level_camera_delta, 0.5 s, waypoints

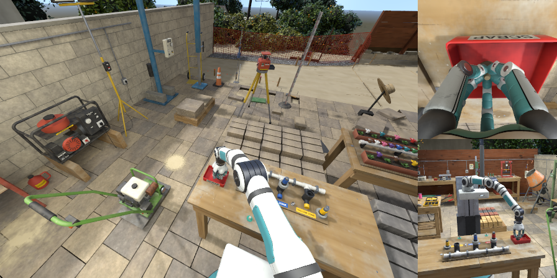R 76 955 619, 0 100 -1, -22 1 98, 6, tips 0 -12 146, 11 -4 146, 6 9 146, -7 9 146, -11 -4 146. Base. Camera 981, 0 69 72, 100 0 0

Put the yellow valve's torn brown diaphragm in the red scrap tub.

R500511500501500500503t500498500i501500500m500501500r499501500l499500500 B500500500
